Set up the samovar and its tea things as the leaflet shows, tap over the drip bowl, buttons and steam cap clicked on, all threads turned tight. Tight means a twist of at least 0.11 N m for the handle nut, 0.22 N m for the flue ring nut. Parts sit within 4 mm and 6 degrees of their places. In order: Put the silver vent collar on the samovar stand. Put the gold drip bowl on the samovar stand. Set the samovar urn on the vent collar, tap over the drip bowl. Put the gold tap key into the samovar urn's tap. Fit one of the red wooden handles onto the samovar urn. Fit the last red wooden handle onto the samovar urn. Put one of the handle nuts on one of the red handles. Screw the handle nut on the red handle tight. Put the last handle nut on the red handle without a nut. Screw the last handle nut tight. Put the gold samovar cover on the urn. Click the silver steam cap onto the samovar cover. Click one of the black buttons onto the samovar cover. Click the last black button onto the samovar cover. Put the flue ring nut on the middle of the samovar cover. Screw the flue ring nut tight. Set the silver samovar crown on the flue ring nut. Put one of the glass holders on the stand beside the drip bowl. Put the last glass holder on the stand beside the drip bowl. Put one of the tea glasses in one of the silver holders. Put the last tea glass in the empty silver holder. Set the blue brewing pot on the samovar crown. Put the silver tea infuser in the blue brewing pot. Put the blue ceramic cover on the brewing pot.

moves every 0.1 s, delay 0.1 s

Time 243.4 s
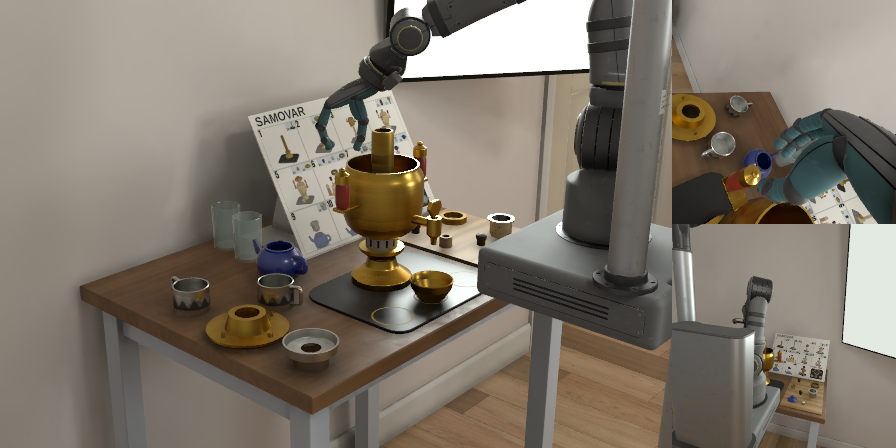C521 R503611643500600500404500528034t513516604i520563605m506563605e602538627

hold
B499500500
B492505500
B480513500
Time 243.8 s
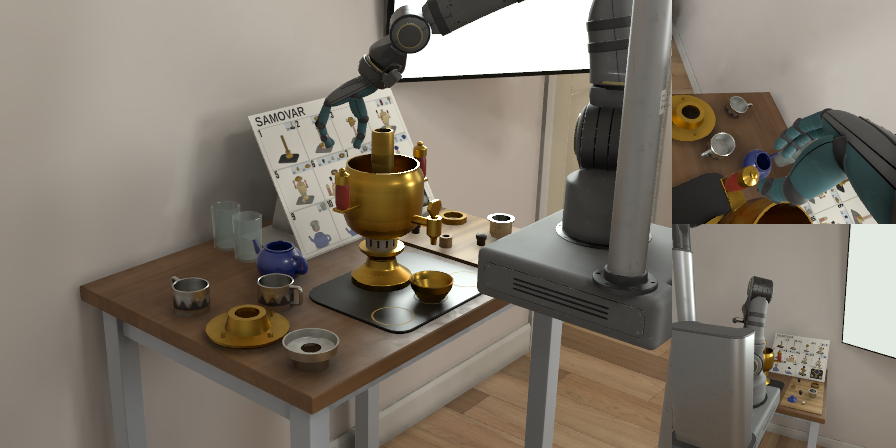C521 R503611643500600500404500528034t513516604i520563605m506563605e602538626

B468522500
B459528500
B455531500
B457529500
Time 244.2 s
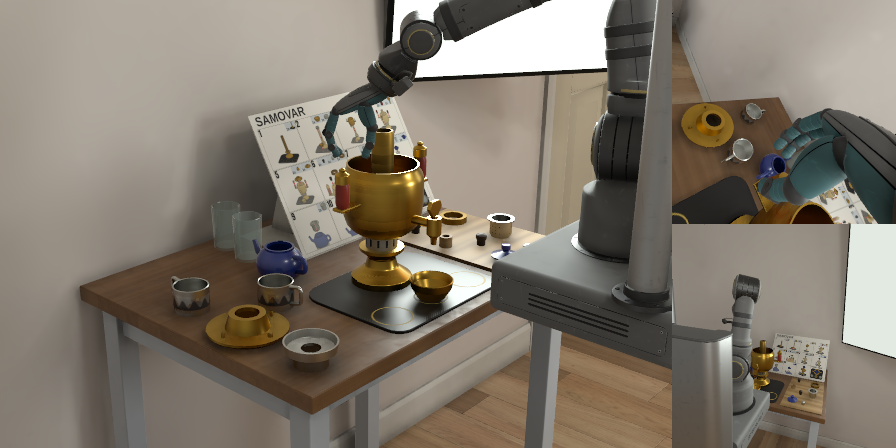C521 R507611623500600500404500528034t513516604i520563605m506563605e606538607

B466523500
B478515500
hold
hold
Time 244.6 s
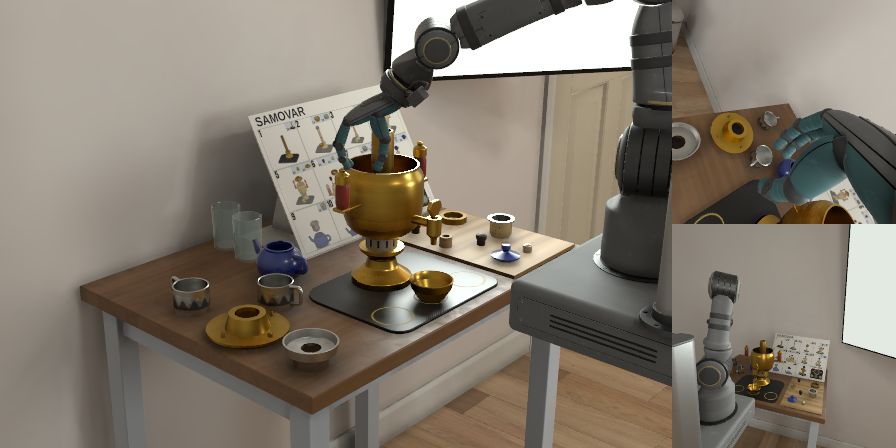C521 R510611611500600500404500528034t513516604i520563605m506563605e609538595

hold
hold
hold
hold
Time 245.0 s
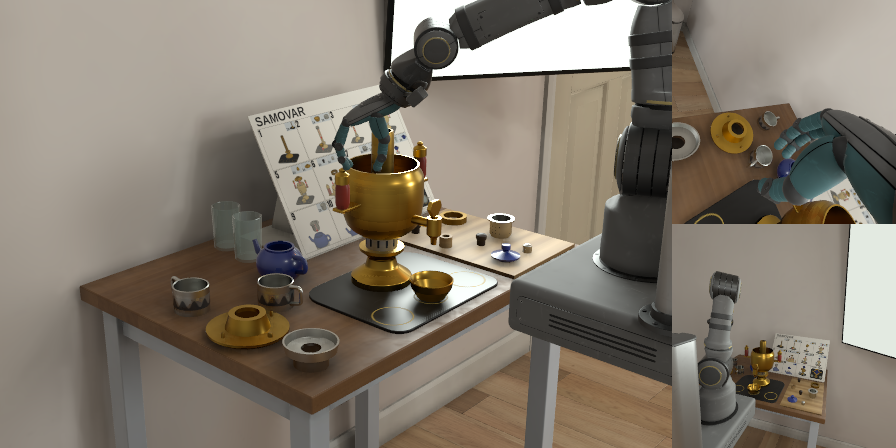C521 R510611611500600500404500528034t513516604i520563605m506563605e609538595

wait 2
R498497502501501501500
R495490503503502502500
R490483504506504503500
R485476505508505504500
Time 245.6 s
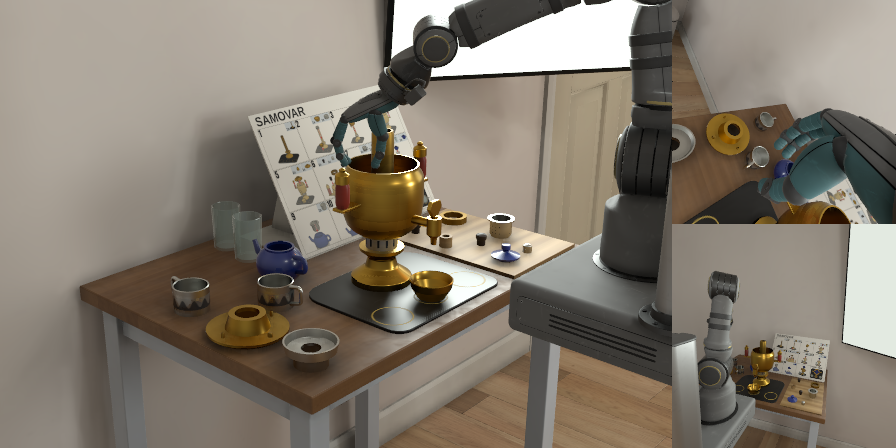C521 R509609612498600502405498530034t513516604i520563605m506563605e609538594

R479474504510507505500
R474476502511508505500e480501468
R469483499512509504500e472505467
R465496497511509503500e464509472
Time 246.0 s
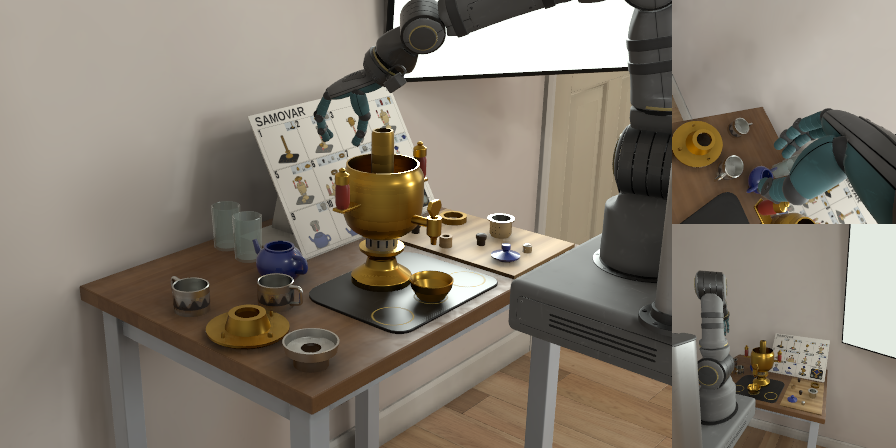C521 R499599613493598517409487539034t513516604i520563605m506563605e602538582

R462512495508508501500e458513479
R461527495504508500500e453517487
R462542497499509499500e450522496
R466552500495510499500e451525505
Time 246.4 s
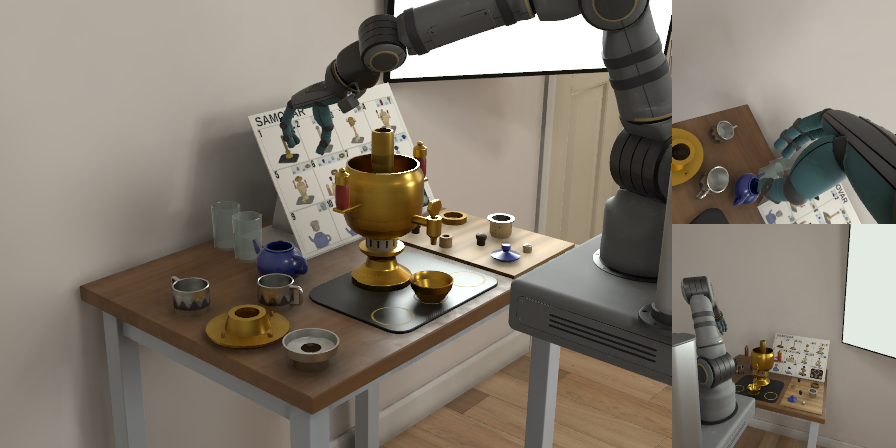C521 R487605611495597525413484546034t513516604i520563605m506563605e590542577

R471558503492510499500e455526514
R477557505489510499500e461526521
R482553506487510500500e468525524
R486545507487510501500e475522524
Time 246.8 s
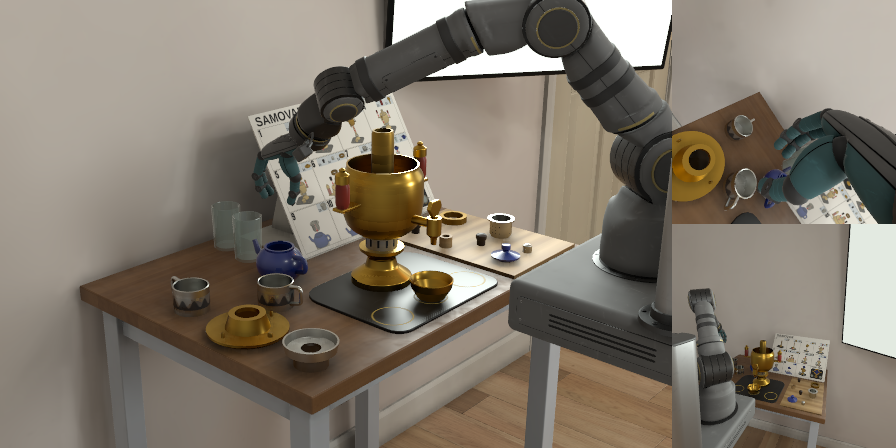C521 R476626612500599515419492559034t513516604i520563605m506563605e573552581

R490535507489509501500e482518522
R494524506491507501500e488513517
R497514504e494508511
R499505502497502501500
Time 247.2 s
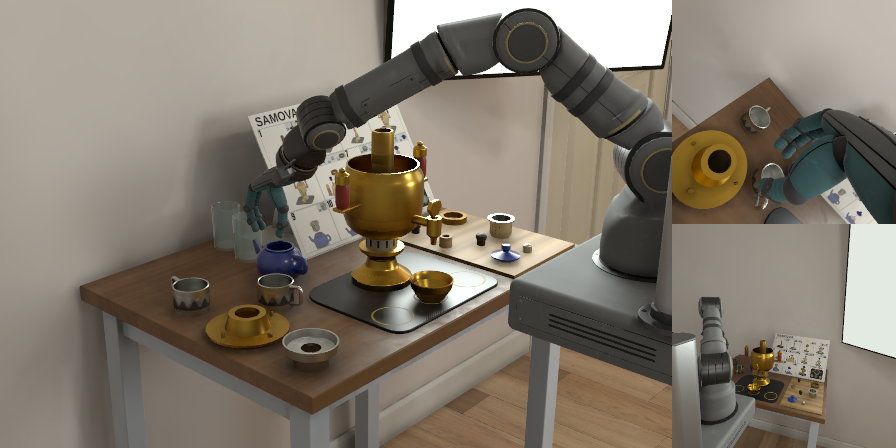C521 R473639613501600501426500568034t513516604i520563605m506563605e565559589

hold
R501499500
hold
hold
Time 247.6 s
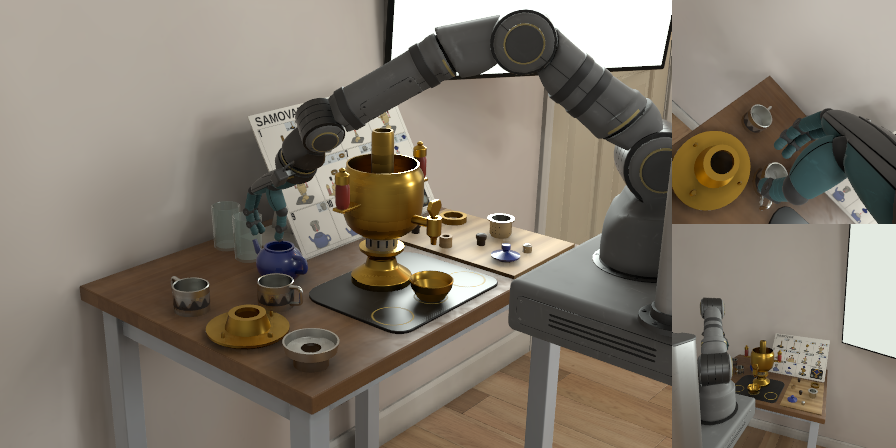C521 R472640613500600500427500569034t513516604i520563605m506563605e565560590

R499502501t500496500i500503500m500503500
R497506501t500490500i500509500m500509500
R495511501t500485500i500514500m500514500
R494514501t500482500i500517500m500517500
R494516501t500483500i500517500m500517500
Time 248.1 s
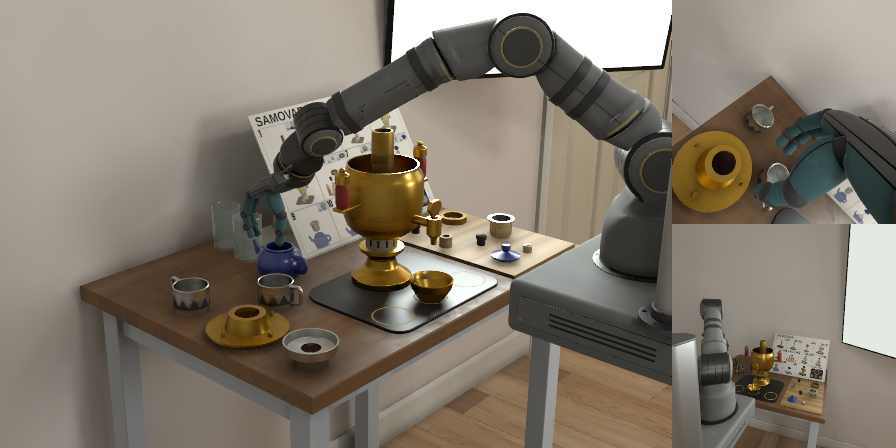C521 R471642613500600500427500569049t513509604i520571605m506570606e563561590

R495518502t500488499
R494519502
R494521501
R493522501
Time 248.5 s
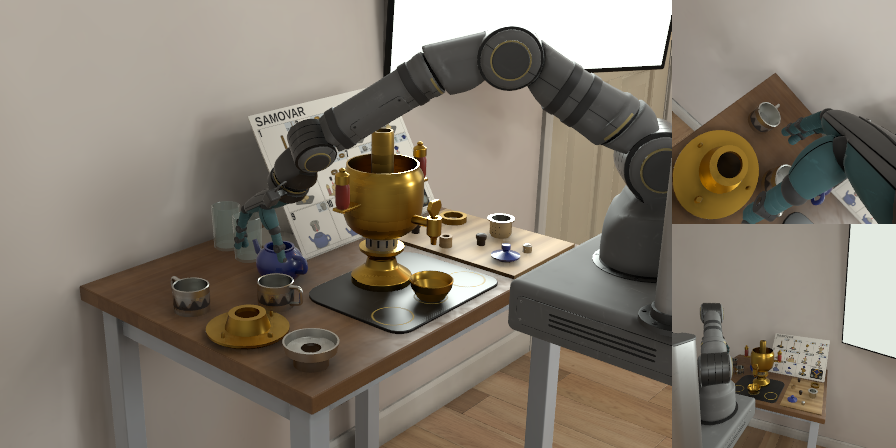C521 R469648613500600500427500569080t513492604i520588605m506587606e560566590

R494523501
R494522501501499501500
R494522501
R494521501
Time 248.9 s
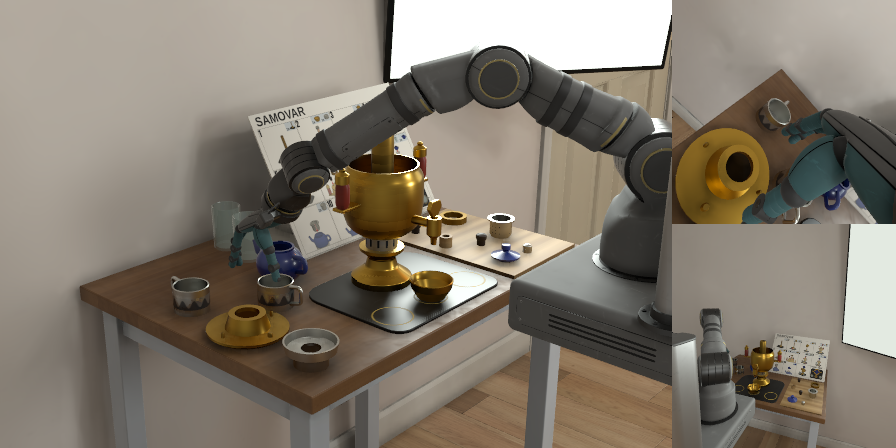C521 R466657614500600500427500568080t513491604i520587605m506587606e556572589

R494520502500500500500
R495518501
R496516501
R496514501
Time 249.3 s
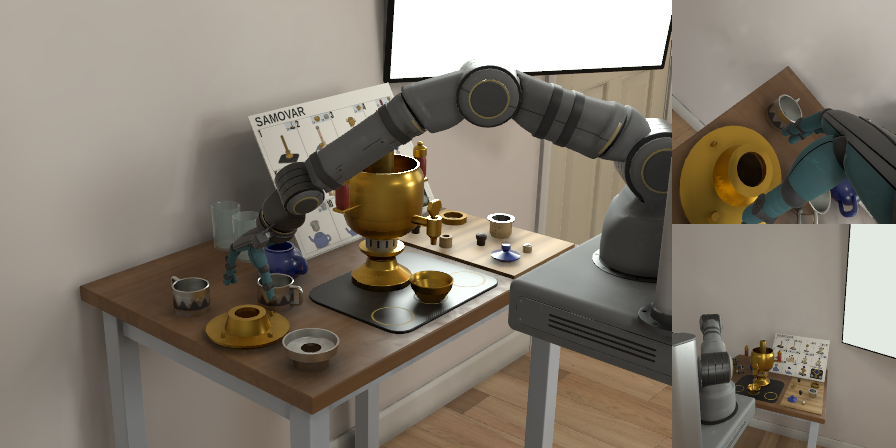C521 R464664614500600501427500568080t513491604i520587605m506587606e553579589

R497512501
R498508501
hold
hold
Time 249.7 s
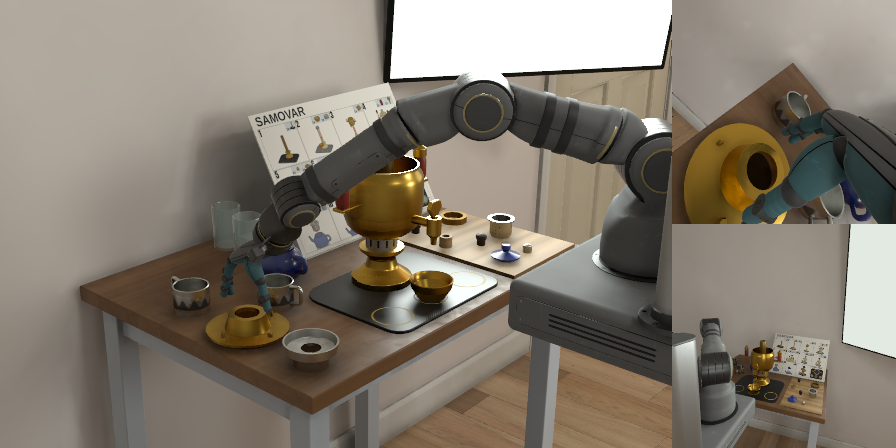C521 R463669614500600501427500568080t513491604i520587605m506587606e551583589

hold
R500508500
R500516500
R500521500
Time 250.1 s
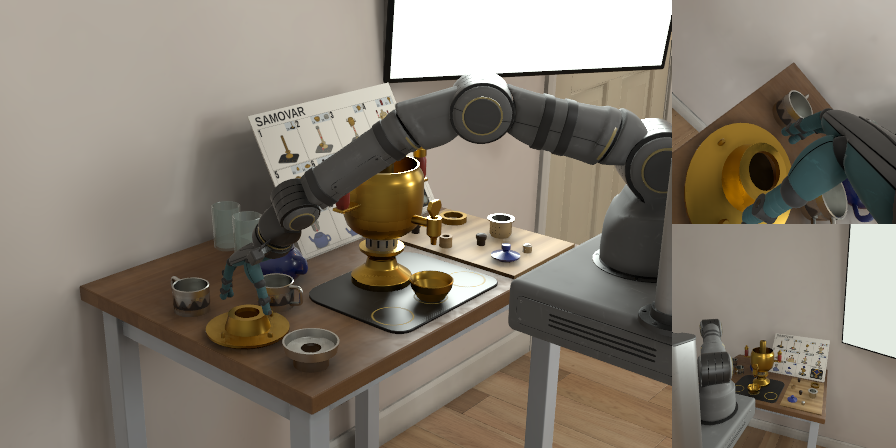C521 R462672614500600500427500568080t513491604i520587605m506587606e551585589

R500517501
R501511501
hold
hold
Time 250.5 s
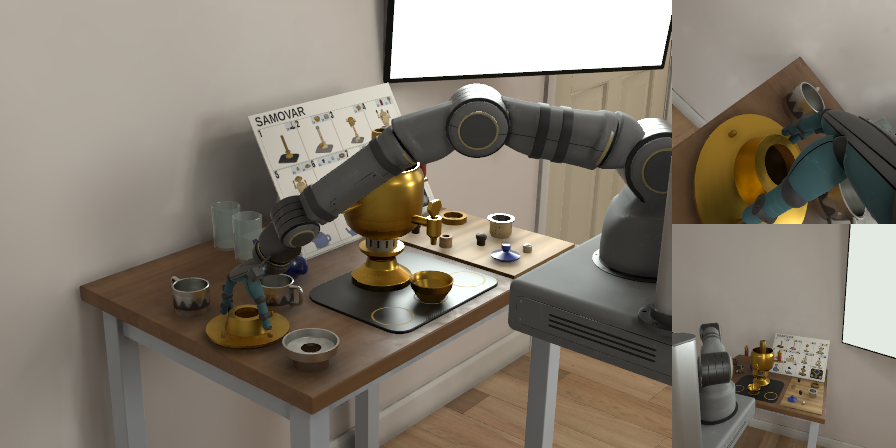C521 R462677614500600500427500568080t513491604i520587605m506587606e550589589

Rt500506501i500497501m500498500
Rt500512501i500492501m500493500
Rt500514501i500489501m500489500
Rt500512500i500491500m500489500
Rt500498500i500492499m500489500
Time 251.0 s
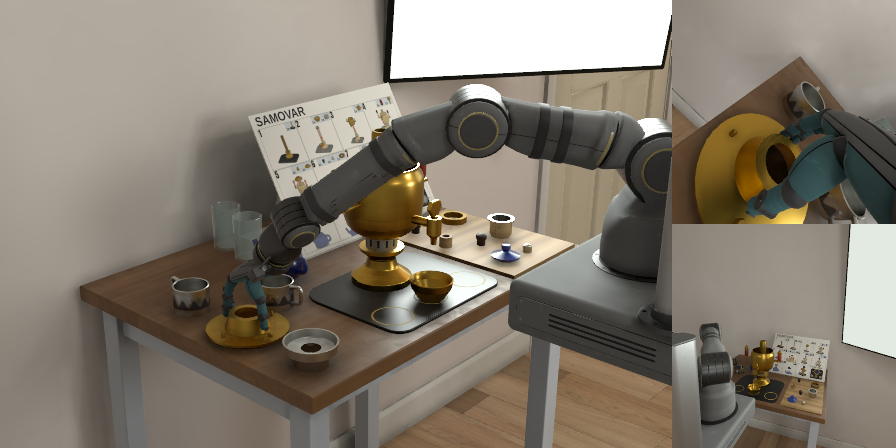C521 R462677614500600501427500568065t513502605i520579606m506580606e550589589

Rt500506500i499500500m500498500
Rt501521499i499495501m499493499
Rt502537495i499491501m499490498
Rt502537495i499486501m500485498
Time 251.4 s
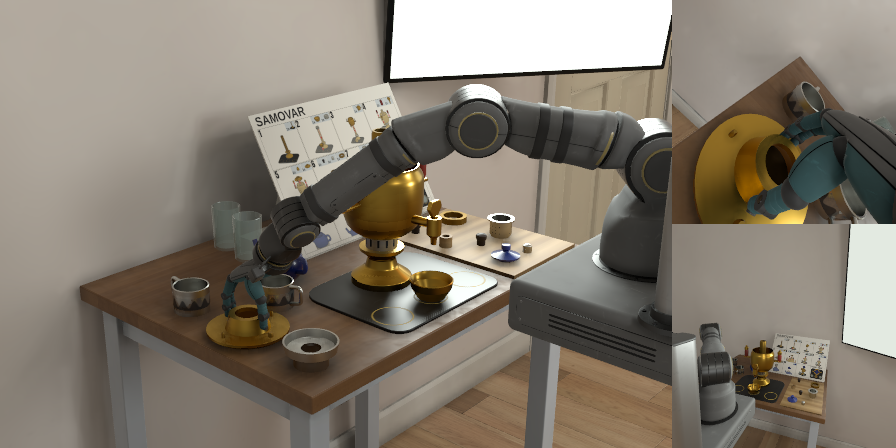C521 R462677614500600501427500568063t513501605i520578606m506578606e550589589

Rt502536493i499482499m500481497
Ri499481499m500480497
hold
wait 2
R503485498
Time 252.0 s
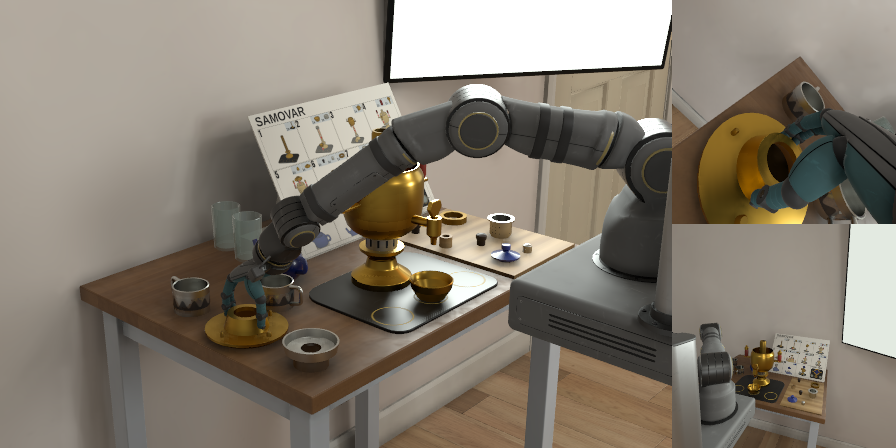C521 R462677614500600500427500568060t513505605i520578606m505578605e550589589

R508469494
R518455487
R530452481
R539452477
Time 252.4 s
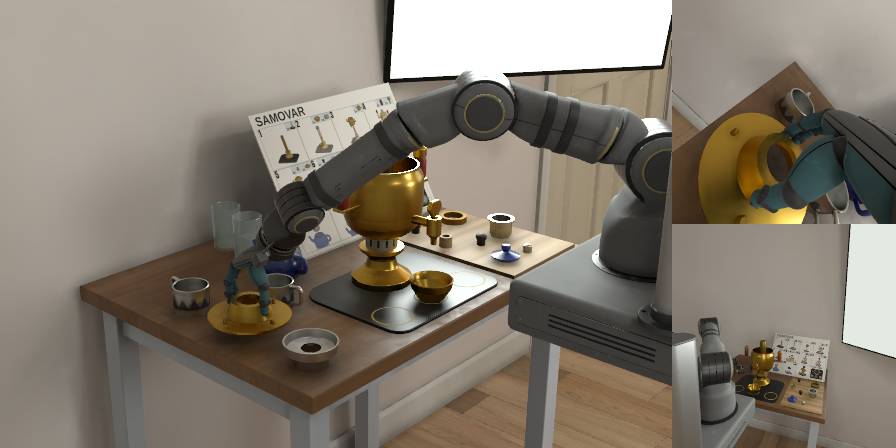C521 R465668612500600500427500568060t513505605i521578605m505578605e553580587

R544453477
R547455479
R548455483e546453495
R549455487
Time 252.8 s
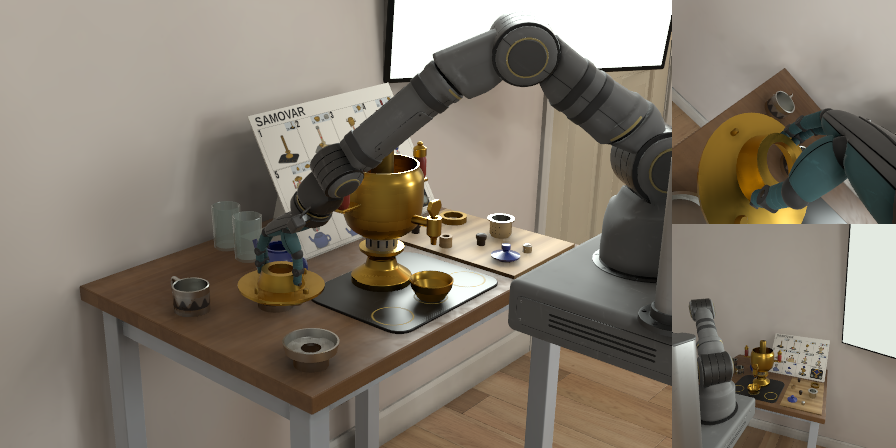C521 R480652603499600501427499568060t513505605i521578605m505578605e565559580

R549454490
R548452494
R544450499
R533446508500499499500
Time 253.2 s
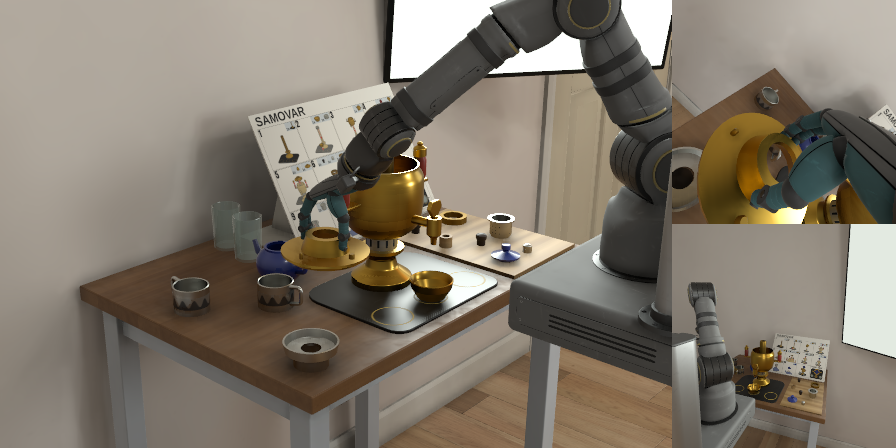C521 R500633599499600501427499568060t513505605i521578605m505578605e590542582

R520442516
R506442527
R496445536
R494452545
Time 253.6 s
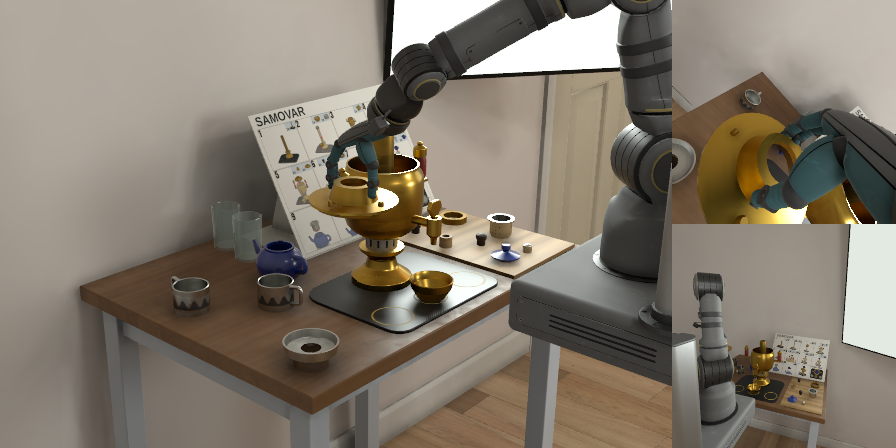C521 R506612606499600501426499567060t513505605i521578605m505578605e602538585

R497457551
R503463556
R508468559
R514473561t501535493i498482500m500481497
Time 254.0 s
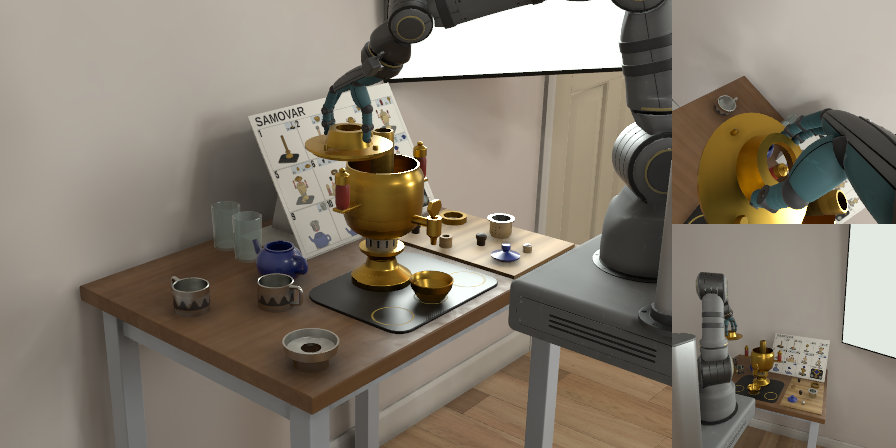C521 R505599621500600500426500567060t513505605i521578605m505578605e602538587

R520477561
R526482559
R531490557500499500500
R533504552
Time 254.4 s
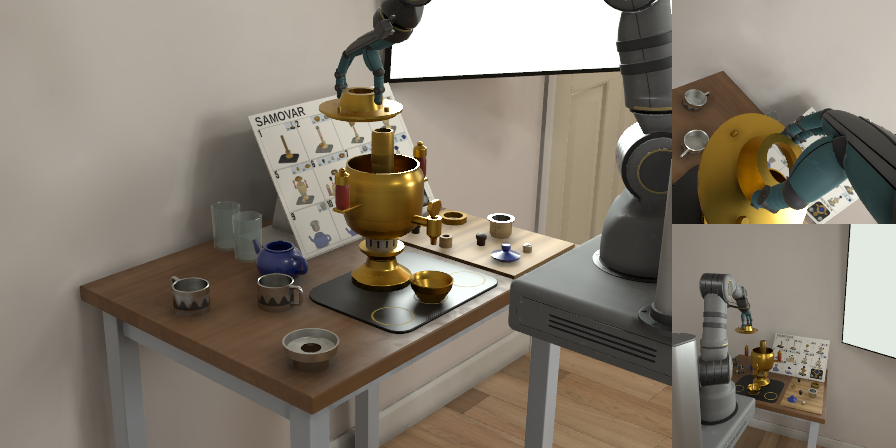C521 R511590643500600500426500567060t512505605i520578606m505578605e601539590

R530519546
R517532535
R504536525
R497526514
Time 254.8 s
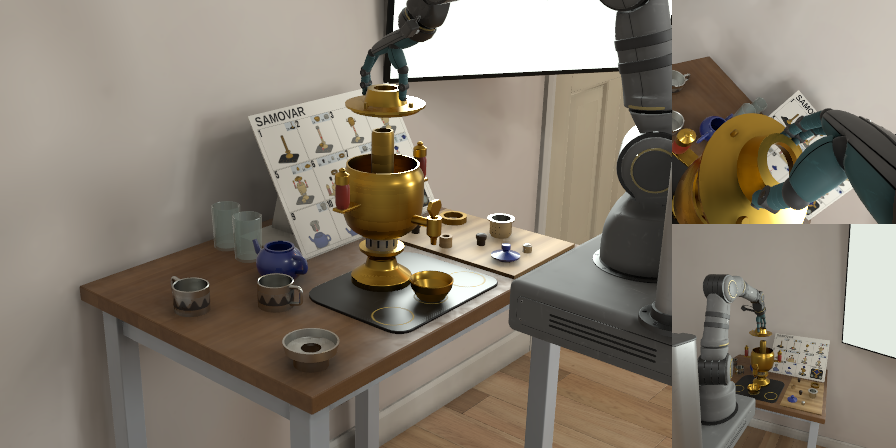C521 R521595660500600500425500566060t512505605i520578606m505578605e601539593

R498512506
hold
hold
hold
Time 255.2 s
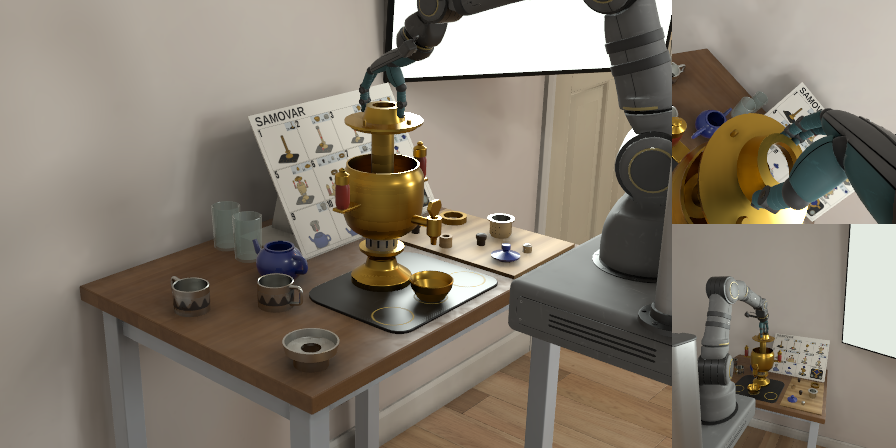C521 R521602664500600500425500566060t512505605i520578606m505578605e598540595

hold
hold
R500499500
hold
R499499500
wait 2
Rt503535493
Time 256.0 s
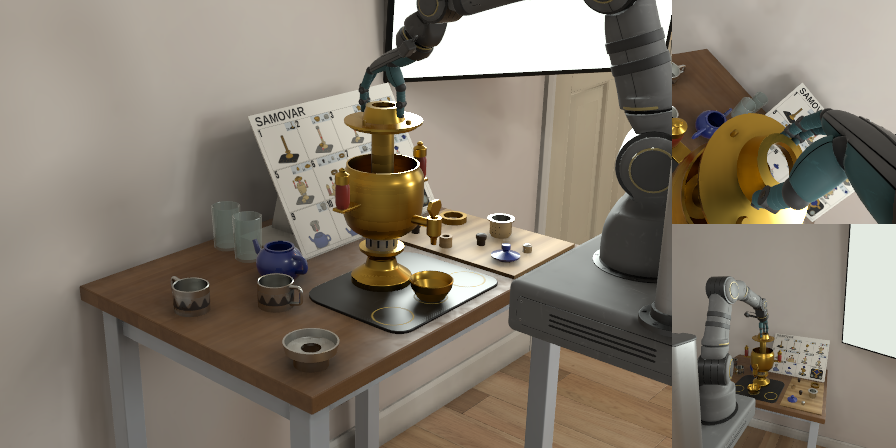C521 R520602664500600500425500566060t512505605i520578606m505578605e597540595

hold
R501501500
R501502500500502500500
R500505501
R500507501500502500500
R500514501
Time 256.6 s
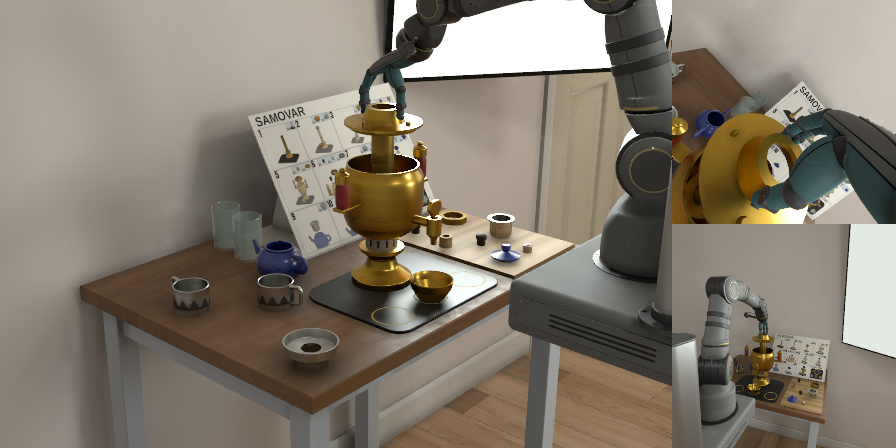C521 R520604664500600500426500568060t512505605i520578606m505578605e597540595

R501522500
R500530501
R500536501
R500534501
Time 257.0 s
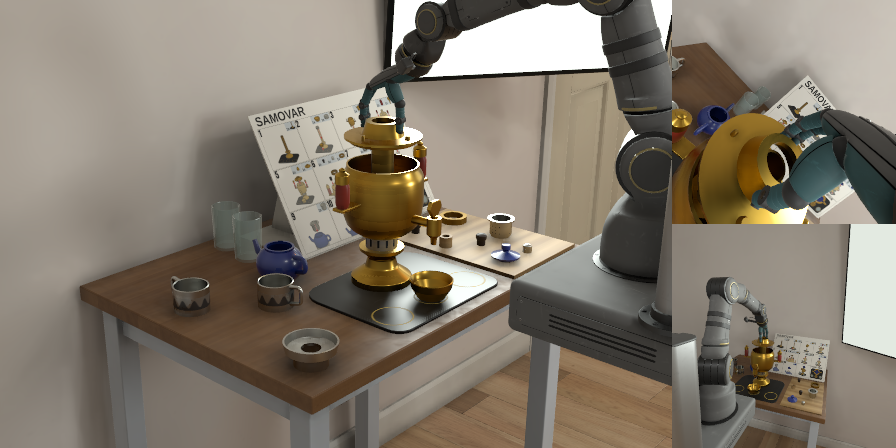C521 R520611664500600500427500568060t512505605i520578606m505578605e595541596

R501525500
R501513500
hold
Rt504535493i497481500
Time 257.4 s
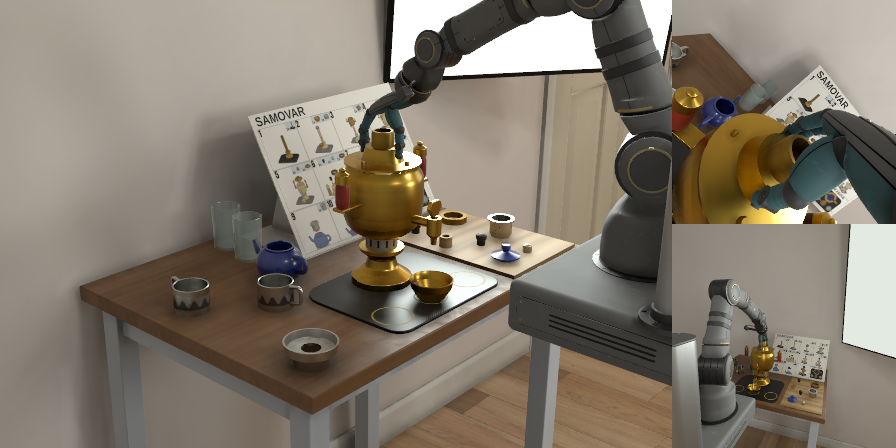C521 R520621664500600500427500568060t512505605i520578606m505578605e592542597

hold
hold
hold
hold
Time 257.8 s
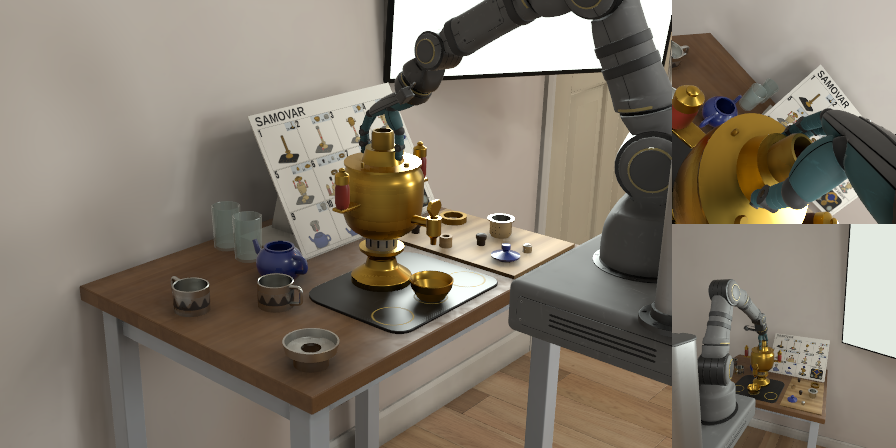C521 R520621664500600500427500568060t513505605i519578606m505578605e592542597

R500500501t501522498i499488500m501488499
Rt500504500i500498500m500498500
Rt500499500i500501500m500501500
R501500500t500499500i500502500m500502500
Rt500499500i500502500m500502500
Rt500499500i500502500m500502500
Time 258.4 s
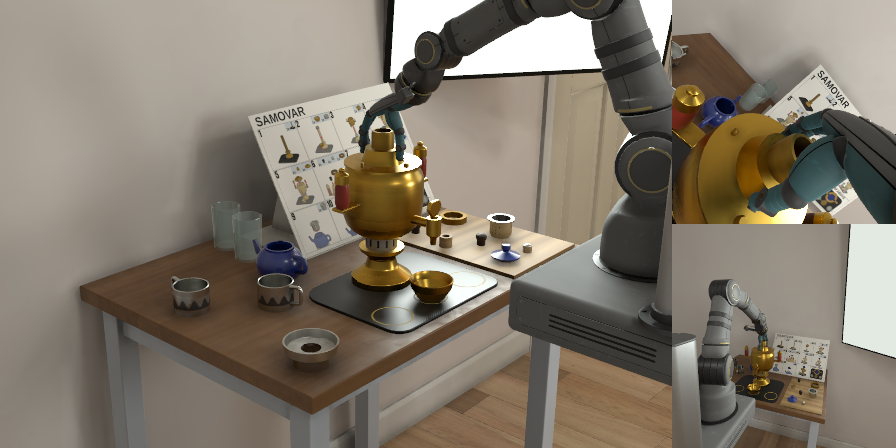C521 R520621664500600500427500568065t513502605i519580606m505580605e592542598

Rt500491499i500504500m500507500
Ri500505500m500507500
R500500501t499493500i500504500m500505500
Rt499498500m501500500
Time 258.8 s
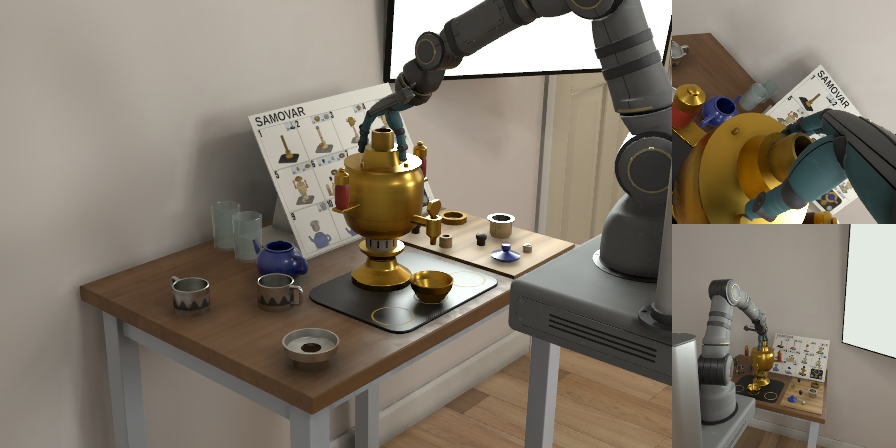C521 R520621664500600500427500568080t513494604i520586605m505587605e592542597

R500495501i500499500m500497500
R500482500
R501467501500499500500t500504500i500497500m500497500
R503452502500498500500t500509500i500493500m500492500
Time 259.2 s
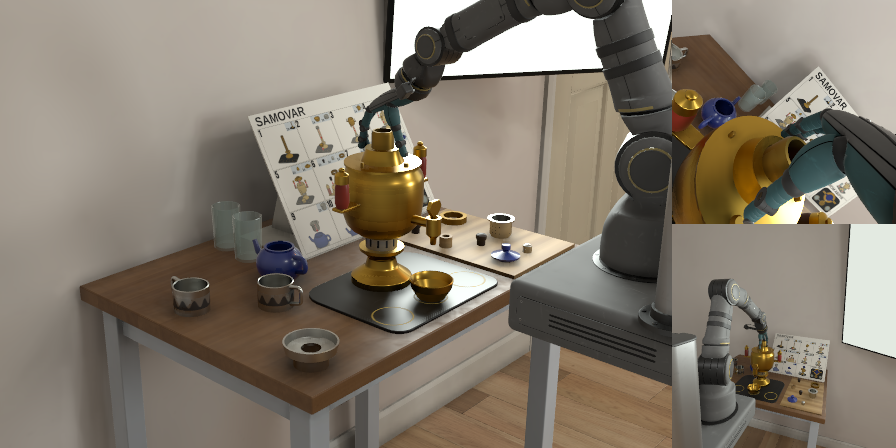C521 R520618664500600500427500568078t513494604i520585606m505585605e593542597

R511451505500496500500t500510500i500489500m500488500
R526461511500494500500t500508500i501489500m500488500
R539482517499494500500t500506499i501490500m500488500
R546506521499494500500t500509500i500490500m500488500
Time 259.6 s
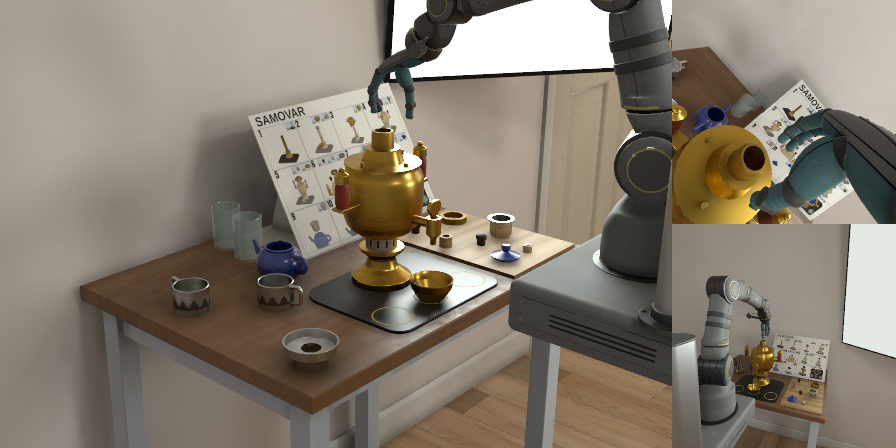C521 R528602667500600501423500563054t513505605i520572606m505571605e601539595

R547526521499494500500t500510500i500490500m500495500
R546537521500494500500t500509500i500495500m500495500
R544541520500495500500t500499500
R542544519500495499500t501509498i499493498m500491498
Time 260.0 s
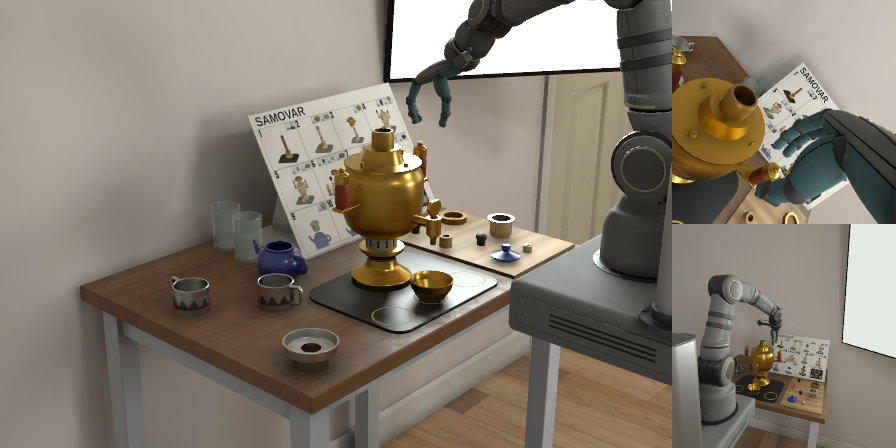C521 R545613674499600500418500557037t513514605i520564606m505564606e604539597

R541545518500495499500t500502500i500498500m500498500
R540546518500495500500t500509498i500495499m500496499
R539546518501495500500t500500501i500502501m500503501e490510527
R538547517501494500500t500499500
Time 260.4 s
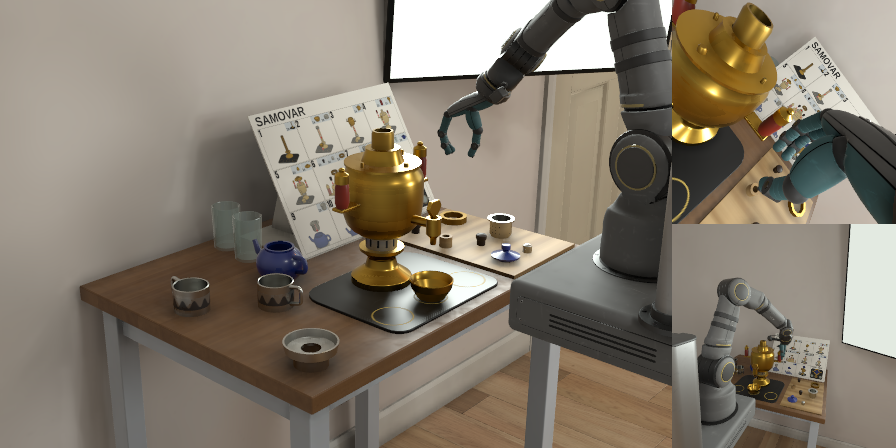C521 R558628680500600500415500553028t513519604i520559605m505559605e602541603

R538547517501494499500
R538547517500495500500t500499500i500501500
R538547517500495500500
R537548516500495500500
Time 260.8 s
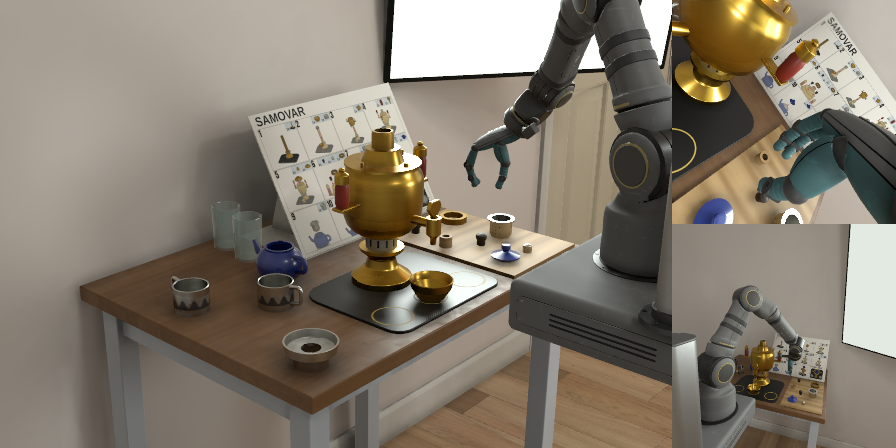C521 R574647687500600500411500546032t513517604i520561606m505562605e599549619

R537548516500494500500
R537547516500494500500
R535545516501494500500
R530540513501495500500
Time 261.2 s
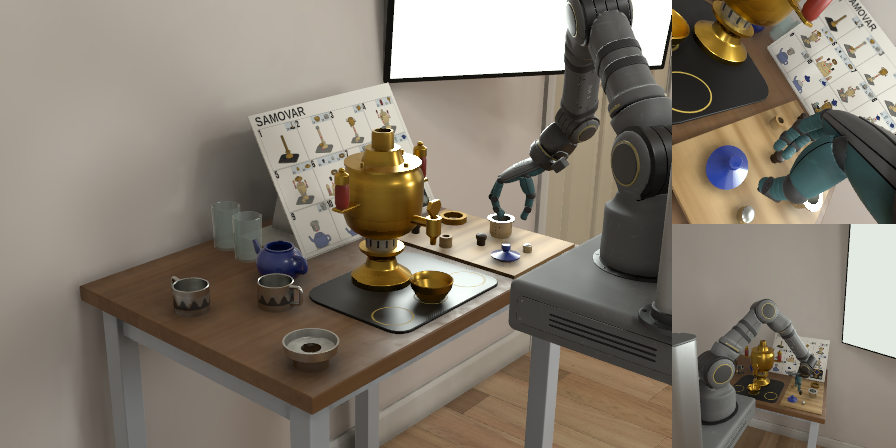C521 R586663693499600499408500540032t513517605i520562605m505562605e601557631

R523532510501495500500
R513518505
hold
hold
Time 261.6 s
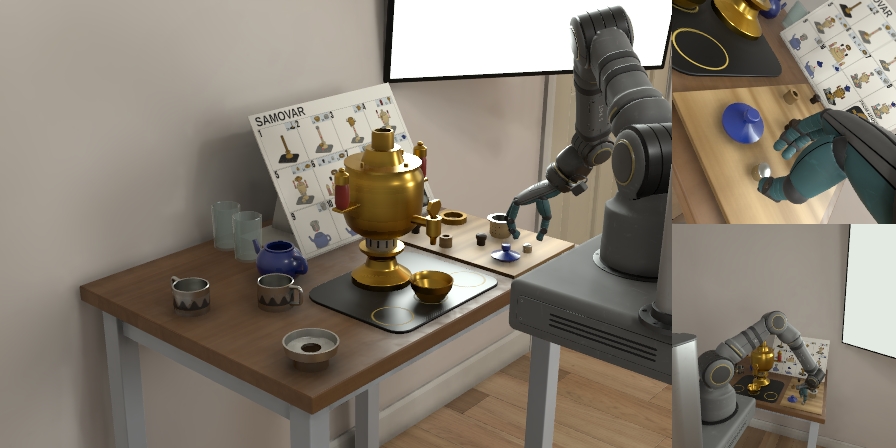C521 R593673696499600500406499535032t513517605i520562605m505562605e605568640

R500499500
hold
R500502500
R500508500
R500514500499500499500
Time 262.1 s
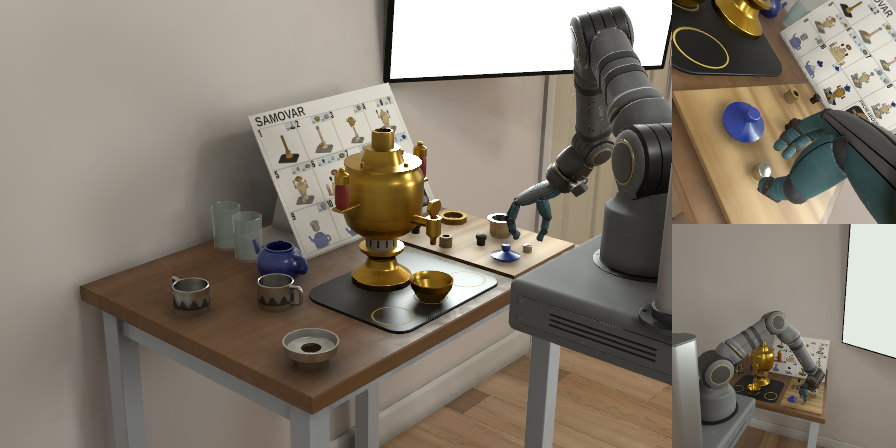C521 R593674696499600500406499535032t513517605i520562605m505562605e605568640

R500516500
R499512500
R499507500
R500502500
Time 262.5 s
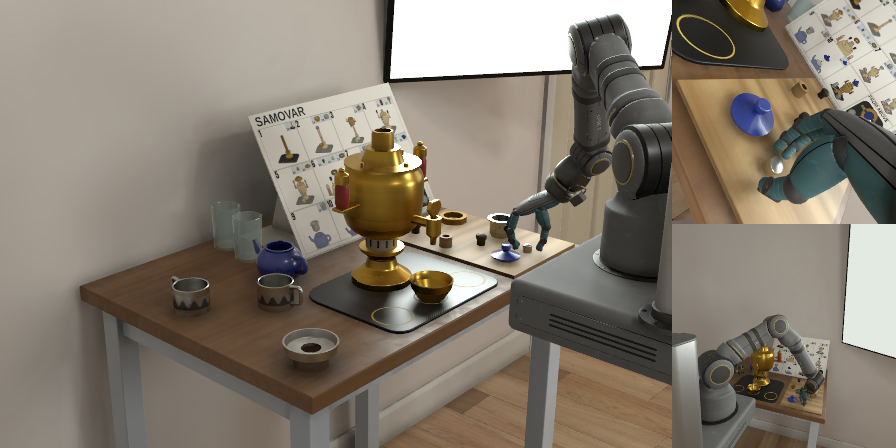C521 R593679696500600499406500535032t513517605i520562605m505562605e605571642

hold
Rt500505500i500495500m500495500
hold
Rt500505500i500494500m500494500
Rt500505500i500494500m500494500
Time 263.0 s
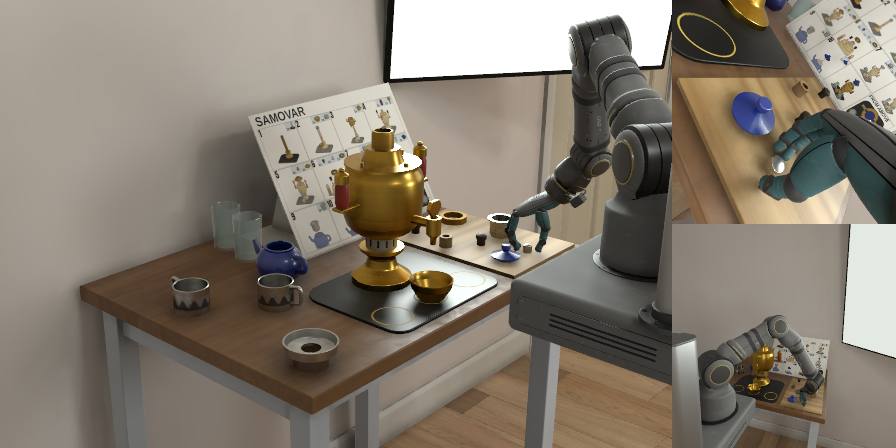C521 R594679696500600500406500535024t513521605i520558606m505558606e605572642

Rt500504500i500494500m500494500
Rt500504500i500494500m500494500
Rt500504500i500494500m500494500
Rt500502500
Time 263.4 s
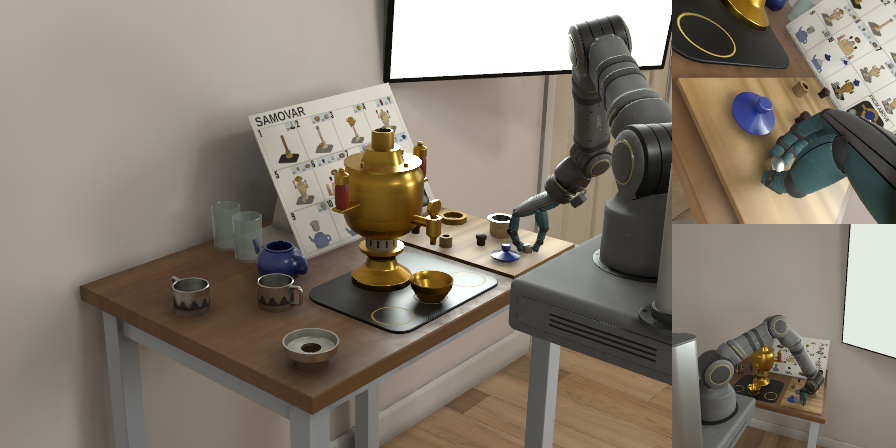C521 R593679696500600500406500535014t513525605i520551606m505552606e605572642

Rt500505499i500498499m500498499
Rt501511497i499496498m500497497
Rt501515495i499495497m500495496
hold
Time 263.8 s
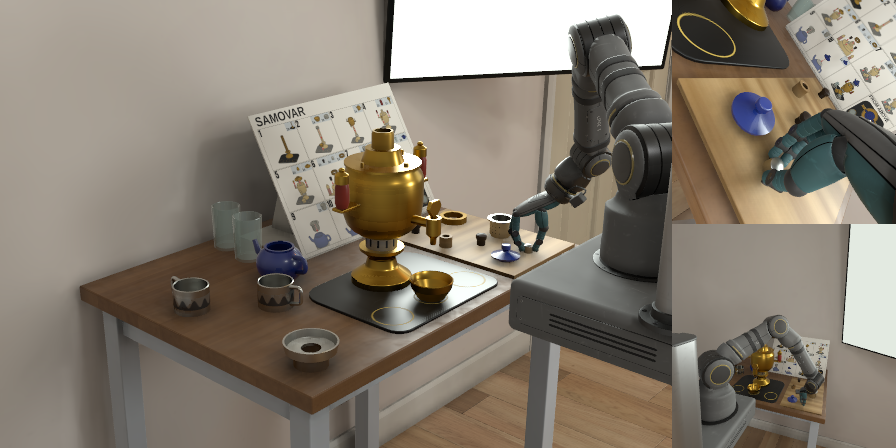C521 R594679696500600500406500535012t513525605i520550606m505550606e605572642

Rt501514495i499493497m500492497
Rt501513496
Ri498492498
Rm499492497
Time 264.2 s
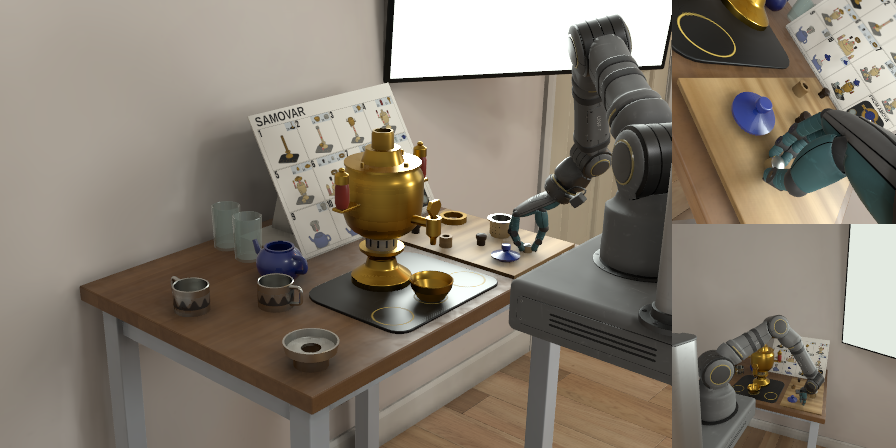C521 R594679696500600500406500535010t513527604i521550605m506550605e605572642

hold
hold
R499487499500497500500
R496473498500493500500
